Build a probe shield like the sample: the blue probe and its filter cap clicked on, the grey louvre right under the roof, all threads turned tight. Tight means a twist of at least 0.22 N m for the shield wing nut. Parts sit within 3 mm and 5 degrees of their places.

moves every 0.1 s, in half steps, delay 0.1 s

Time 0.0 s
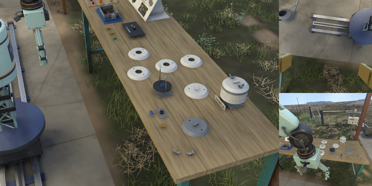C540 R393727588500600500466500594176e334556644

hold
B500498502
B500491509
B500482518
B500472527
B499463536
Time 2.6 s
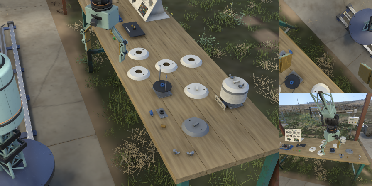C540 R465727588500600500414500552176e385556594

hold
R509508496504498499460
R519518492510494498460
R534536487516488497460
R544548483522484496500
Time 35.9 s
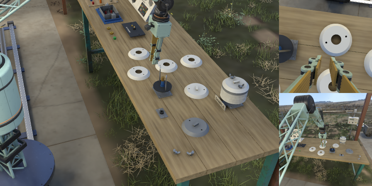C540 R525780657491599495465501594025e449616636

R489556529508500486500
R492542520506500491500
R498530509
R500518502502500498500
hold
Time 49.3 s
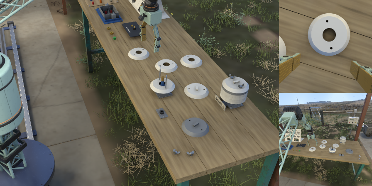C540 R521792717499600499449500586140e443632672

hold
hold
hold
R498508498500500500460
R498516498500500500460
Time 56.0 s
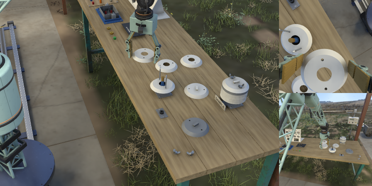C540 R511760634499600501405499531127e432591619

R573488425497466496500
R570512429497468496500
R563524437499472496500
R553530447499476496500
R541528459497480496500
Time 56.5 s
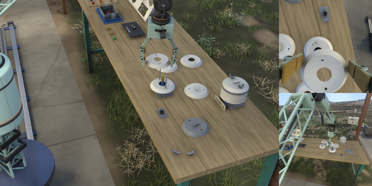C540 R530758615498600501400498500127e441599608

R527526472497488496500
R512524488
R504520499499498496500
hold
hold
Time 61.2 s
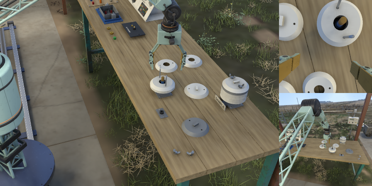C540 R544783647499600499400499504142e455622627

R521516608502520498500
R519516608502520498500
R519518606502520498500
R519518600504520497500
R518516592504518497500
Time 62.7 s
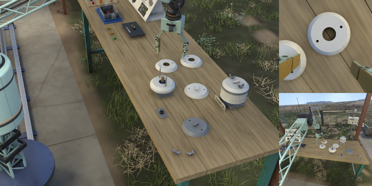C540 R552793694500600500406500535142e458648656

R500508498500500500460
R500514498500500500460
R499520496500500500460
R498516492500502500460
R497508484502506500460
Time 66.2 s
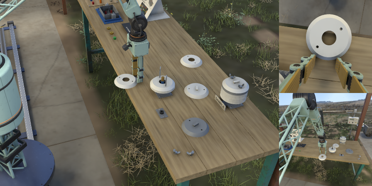C540 R502796643500600500465500594061e446609630

hold
hold
R495490497500500500540
R487480494500500500540
R465480486500500500540
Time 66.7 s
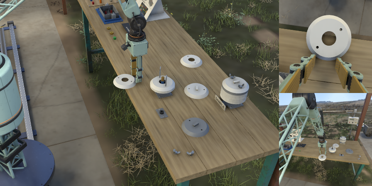C540 R501795643500600500465500594061e445608629

R443492479500500500540
R432500475500500500540
R430500475500500502540
R441510479501500504540
R454518482498500502535
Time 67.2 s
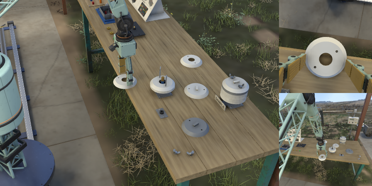C540 R485794637501600501465500594121e440601627

R469526488498500502500
R480526494
R491524496
R498520498
R500512500
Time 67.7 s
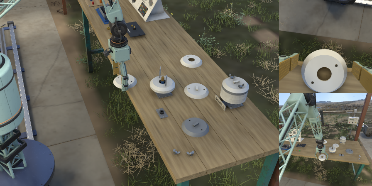C540 R479800634500600500465500594148e441603626

hold
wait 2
R500500500500500500460
R500500500500500500460
R500500500500500500460
hold
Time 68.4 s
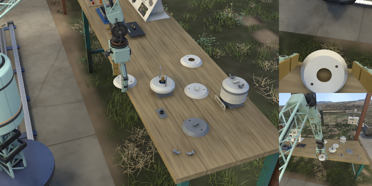C540 R479801634500600500465500594148e442604626

R500500500500500500460
R500500500500500500460
R500498500500500500490
R502482500500500500490
R506464499500504500490
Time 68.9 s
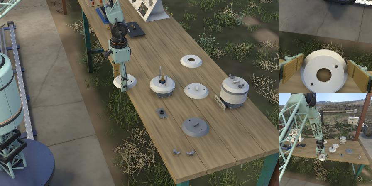C540 R479801634500600500465500594125e442604626

R521444494500512500500
R540430486500520500500
R553416481500528502500
R557410481500532502500
R559408480500532500500
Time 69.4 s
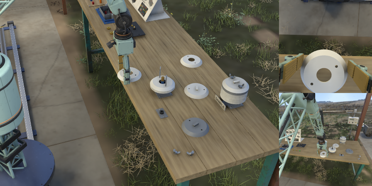C540 R486785632500600501479499598125e435594622

R562408482498532500500
R562410482498532500500
R565416479498534500500
R576444473500534498500
R590478472500534498500
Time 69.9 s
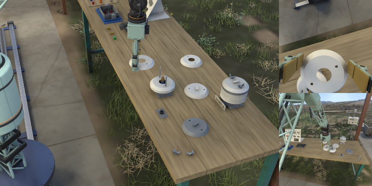C540 R503760627499600500511500599125e428586615

R592510472500532498500
R586526473500528498500
R571530476499522496500
R553528481499516494500
R529526490499510494500
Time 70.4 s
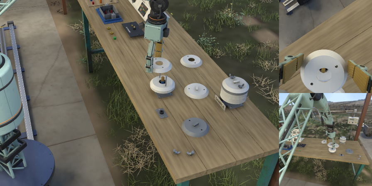C540 R525760620497600501537500593125e439598611

R511524496
R502516500
hold
hold
hold
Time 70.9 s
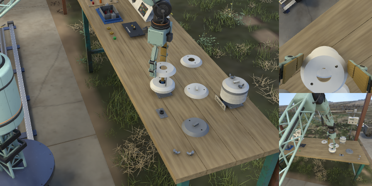C540 R529765618500600500541500591125e442601610

R500502500
R502504500
R502508500
R502510500
R500510500
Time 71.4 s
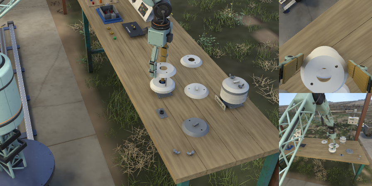C540 R530766618500600500541500591125e443602610

R500510500
R500508500
R500506500
hold
hold
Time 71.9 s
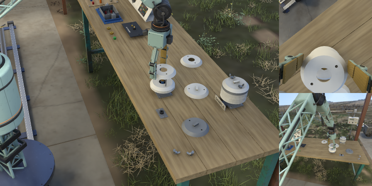C540 R530768618500600500541500591125e444603610

hold
R500514500
R500530500
R500546500
R500548500
R500548500
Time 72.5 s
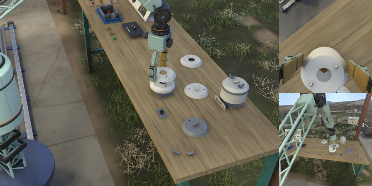C540 R529774618499600500541500591125e446606611

R500542500
R500528500
R500518500
R500510500
hold
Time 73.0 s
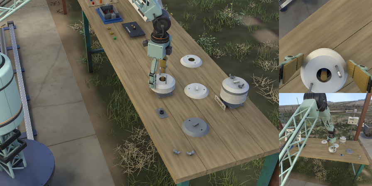C540 R530784618500600500541500591125e451612611

hold
R500502500500500500514
hold
hold
hold
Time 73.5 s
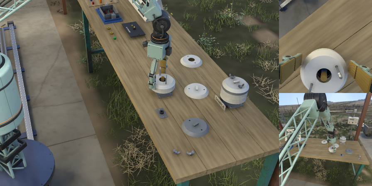C540 R530784618500600500541500591138e451612611

R500490500
R500474500
R500452502
R503434504
R518434519500496498500
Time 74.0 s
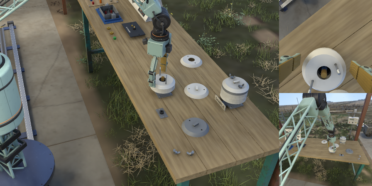C540 R530779618500600500541500591139e448609611

R543450545501488494500
R564474567498480492500
R572490576498478490500
R573500580500478488500
R574504579502478487500
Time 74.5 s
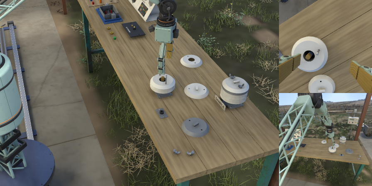C540 R542767631505600500530498595139e447608618

R574502579502478487500
R574504579501478485500
R574504579501478484500
R573508580501478484500
R572518578501478485500
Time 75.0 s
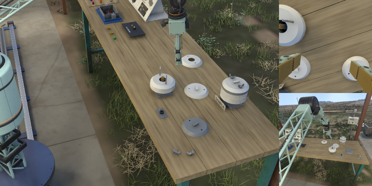C540 R561767653514599501509497600139e453620629

R572532576503476485500
R569544574503476483500
R569546572503478483500
R569548572503478483500
R569548572503478483500
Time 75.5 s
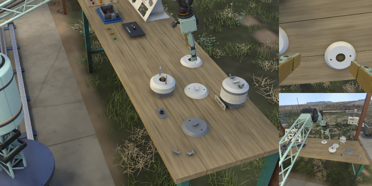C540 R580775673523597505488497599139e460639640

R564546567501480484500
R559542562501480485500
R551538553504482487500
R541532541504488487500
R528526527502492489500
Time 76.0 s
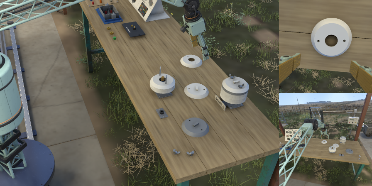C540 R596786690530595510469500595139e466663647

R515524515
R505520503503498495500
R502508500
hold
hold
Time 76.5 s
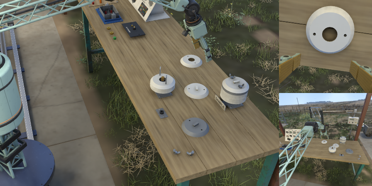C540 R600791694534593512465500594139e467669649

R500502500
hold
R500502500500500500460
R500508500500500500460
R500516500500500500460
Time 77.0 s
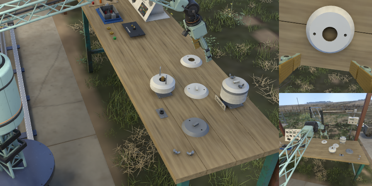C540 R600791694534593513465500594133e467668649

R498520498500500500460
R491516498500500500460
R478508492498500502463
R463502487
R443500479497500507500
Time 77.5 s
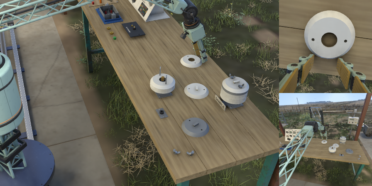C540 R597795693533594512465500594062e467668649

R426502474496500511500
R419504471496500513500
R412504468495500515500
R410504467493500518500
R410502467493500518500
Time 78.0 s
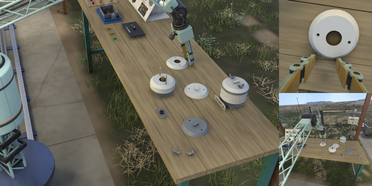C540 R576795685526596510465500594060e462648647

R410504467495500515500
R410504467495500515500
R410504467493500518500
R412504468493500518500
R410504467493500518500
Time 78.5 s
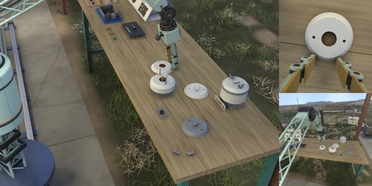C540 R552796676516599506465500594060e456633644

R410506467493500518500
R410506467493500518500
R410502469495500515500
R412502468494500513500
R412502468494500513500
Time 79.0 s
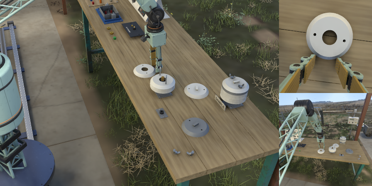C540 R527796667505600502466500594060e451622642

R415500470
R419500469
R430500475
R439502479
R454502482
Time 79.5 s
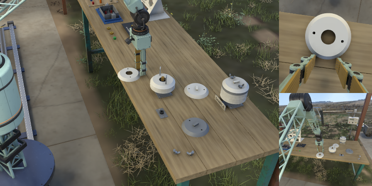C540 R505796659502600501465500594060e445612640

R465504486
R474504491
R478502494
R489500496
hold
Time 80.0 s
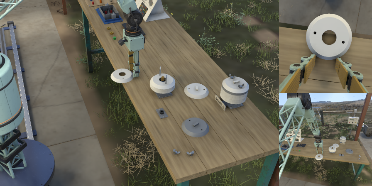C540 R497796656501600500465500594060e442608639

hold
R502500500500500502500
R500500500
hold
R500498500500500500540
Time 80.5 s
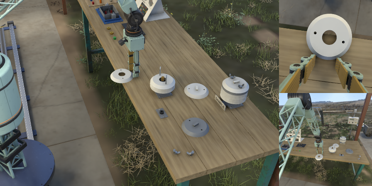C540 R497797656500600500466500594060e443609638

R496490499500500500540
R485480495500500500540
R463482487500500500540
R443492480500500500540
R432500476500500500540
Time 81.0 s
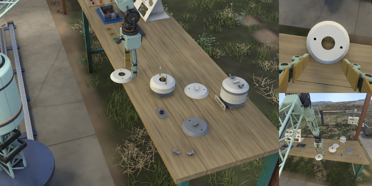C540 R491793654500600500466500594101e440605637

R432500475498500502540
R441510477498500502540
R454518482498500502540
R467524490498500502540
R480528494
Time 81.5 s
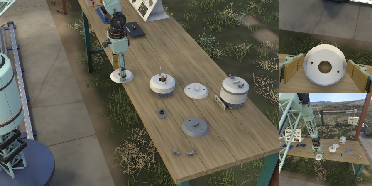C540 R476796648501600500466500594129e436600636

R491524498
R500520498
R500510500
hold
hold
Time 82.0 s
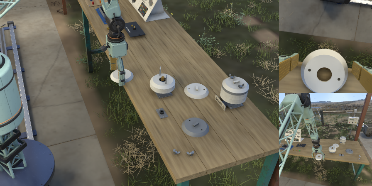C540 R474801647500600500466500594148e439604637

R500500500
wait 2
R500500500500500500460
R500500500500500500460
R500500500500500500460
R500500500500500500460
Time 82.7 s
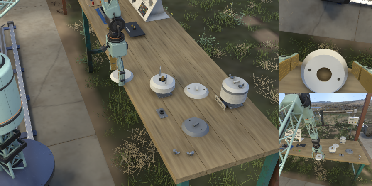C540 R474801647500600500466500594143e439604637

R500500500500500500460
R500500500500500500490
R500498500500500500490
R502484500500500500490
R506468497
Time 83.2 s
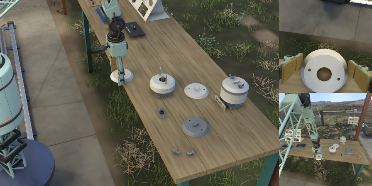C540 R474800647500600500466500594128e439604637

R523454483500496500500
R543448471500494502500
R560440462500494502500
R569436458500494500500
R571432456500492498500
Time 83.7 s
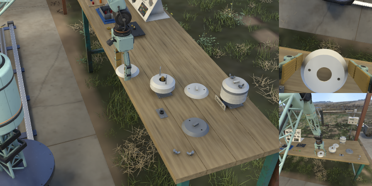C540 R485786641499600500461499592128e435597630

R570434454500492498500
R570436454498492498500
R571434456498492498500
R571434456498494498500
R571436456498494498500
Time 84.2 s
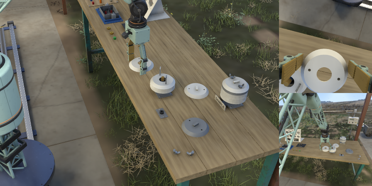C540 R504768629499600501454499589128e432591618

R574442453498492498500
R576454453498492498500
R571486456
R565518459
R555534467499500496500
